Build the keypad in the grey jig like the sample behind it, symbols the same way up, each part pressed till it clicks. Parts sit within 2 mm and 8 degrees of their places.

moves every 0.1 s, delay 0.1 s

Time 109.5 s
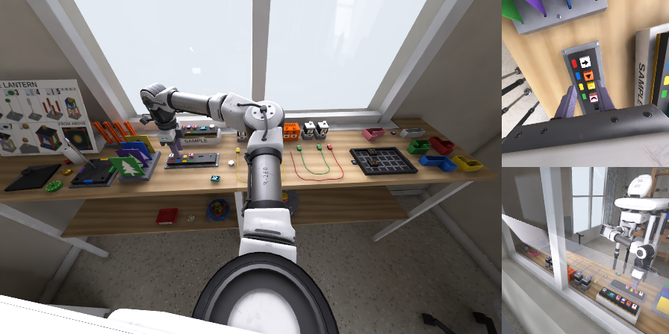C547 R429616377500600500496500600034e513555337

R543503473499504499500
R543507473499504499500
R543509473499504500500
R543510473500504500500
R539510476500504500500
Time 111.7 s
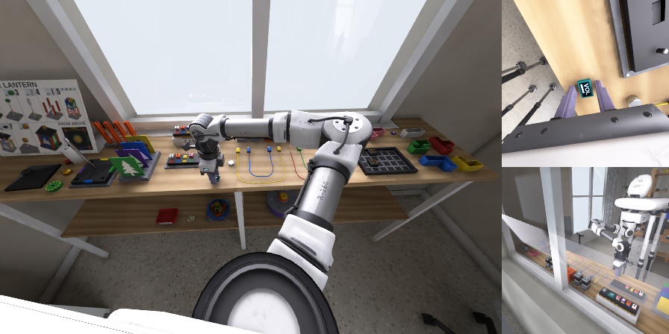C547 R464630355500600500507500600034e549556325

hold
hold
hold
hold
hold
R498488503
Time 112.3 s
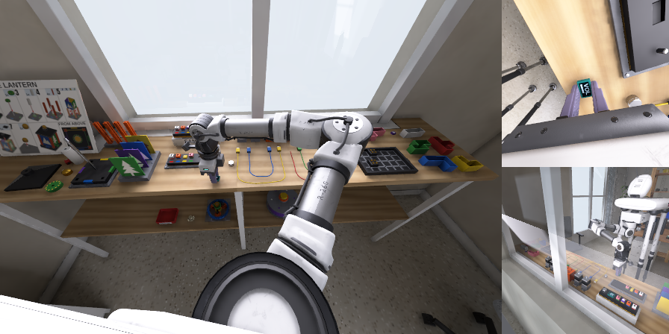C547 R464630355500600500507500600022e549556325

R495475507
R488468517500498500500
R481470527500496499500
R474478536500495500500
R471487541500494500500
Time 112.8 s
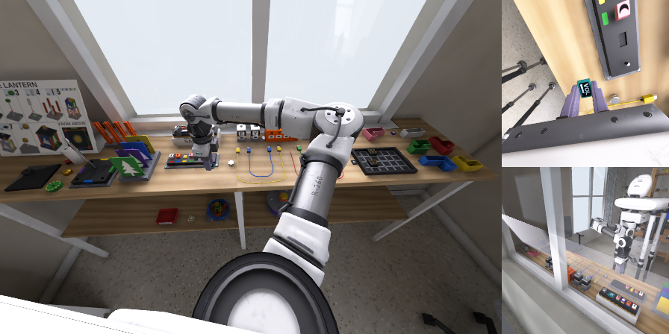C547 R457617365500600500503500600022e539552328

R471498542500494500500
R473507539501495500500
R481513527501496500500
R489515515
R496514507
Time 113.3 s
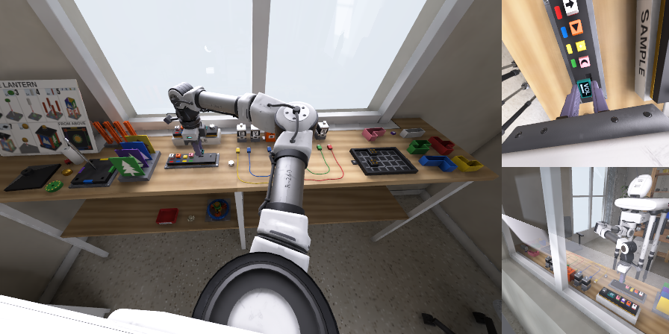C547 R446620381501600499495501600022e524557335

R498511503501500501500
R500507501
hold
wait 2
R500502500
R500505500
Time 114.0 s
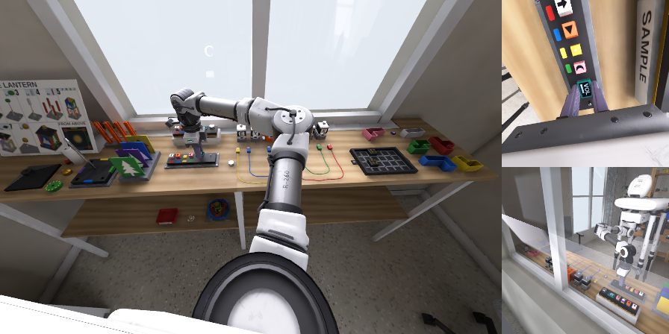C547 R446623382500600500495500600022e524559336

R500506500
R500506500
R500506500
R500508500
R500512500
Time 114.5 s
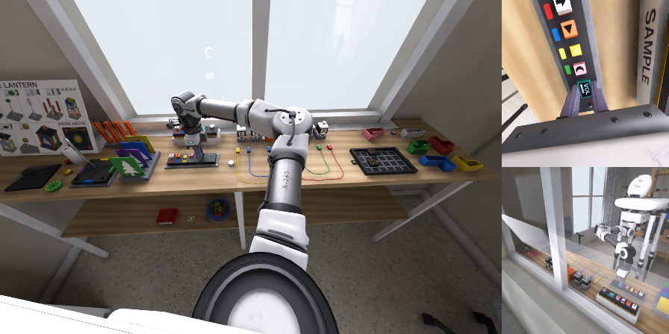C547 R445625382500600500495500600022e524560336

R500517500
R500516500
hold
hold
R501507500
R500502500499500499513
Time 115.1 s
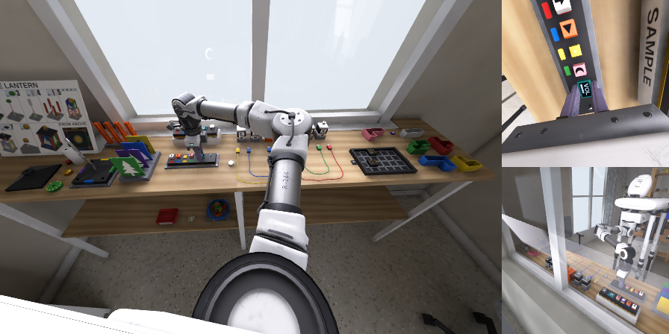C547 R445626382500600501495499600022e523561337

R500500500
hold
hold
hold
hold
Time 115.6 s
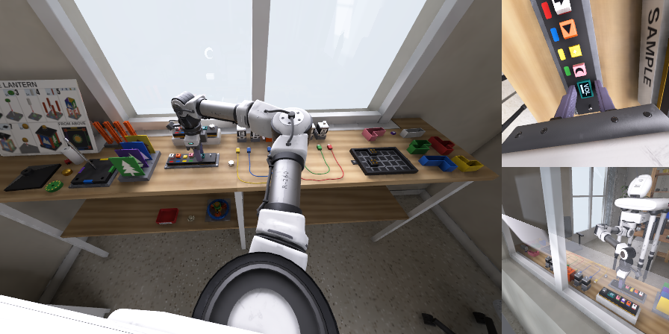C547 R445626382500600500495500600035e523560336

R501499500
R502494500
R504487499
R510484498
R517486497
R529491495
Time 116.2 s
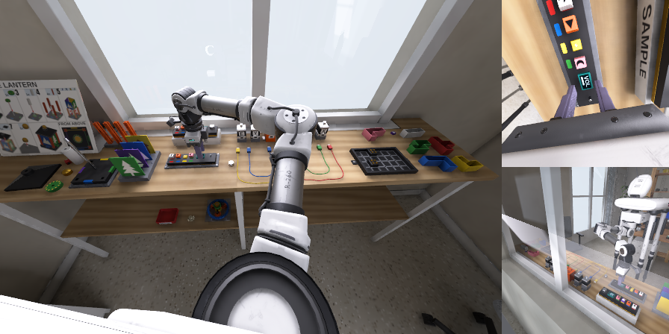C547 R449620381500600500495500600035e527557335

R539495492
R545500491
R545504491
R541506492
R536506492
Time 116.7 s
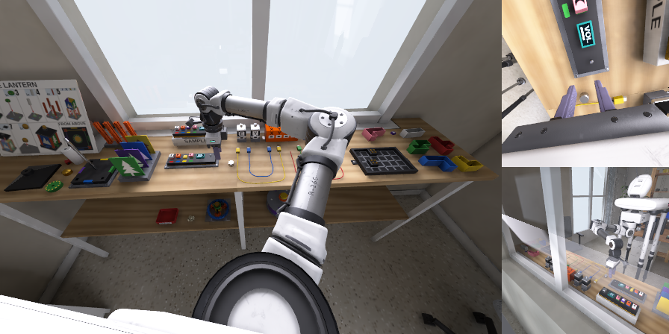C547 R470620377500600500495500600035e545556326

R526504494
R517502497500500500500
R508501499
hold
hold
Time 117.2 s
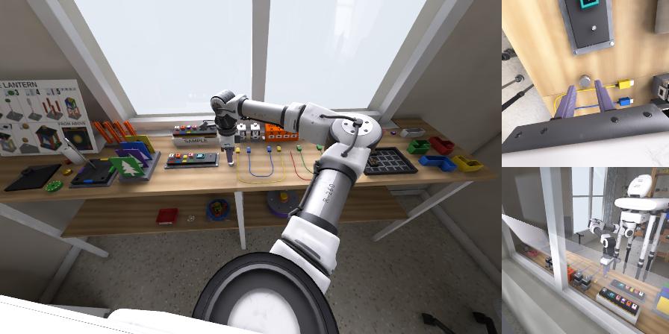C547 R479622376500600500495500600035e552556322

hold
R500511499
R500522498
R500523499
R499516500
R500508500
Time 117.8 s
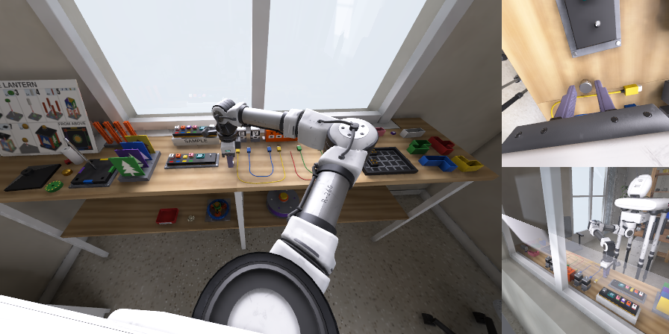C547 R478629375500600500495500600035e552560323

hold
hold
R500500500500500500465
hold
hold
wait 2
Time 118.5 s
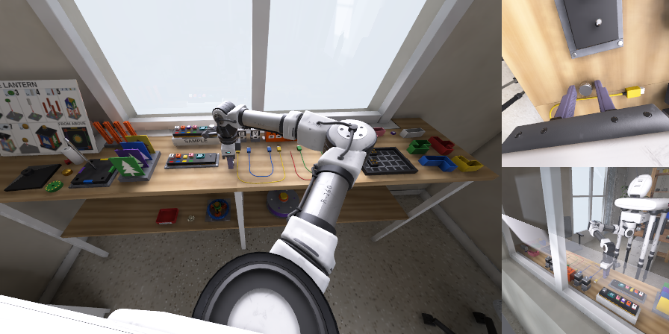C547 R479630375500600500495500600028e552560323

hold
hold
hold
R499489501
R496477502
R489468504
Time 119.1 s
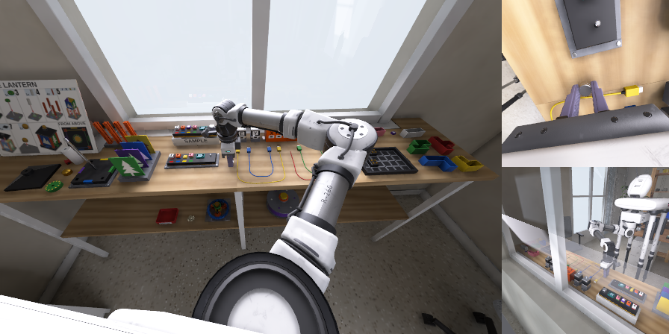C547 R478626375500600500495500600022e551558323

R480468507
R470475512
R463484515
R466495514
R475503510
